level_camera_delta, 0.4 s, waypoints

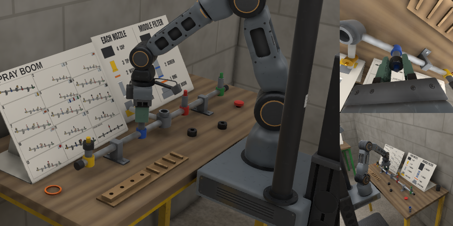R -46 697 1537, 0 100 0, 5 0 -100, 29. Base. Camera 798, 2 41 91, 100 -5 0

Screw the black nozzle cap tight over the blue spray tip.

R500502500501501499515 B500500500
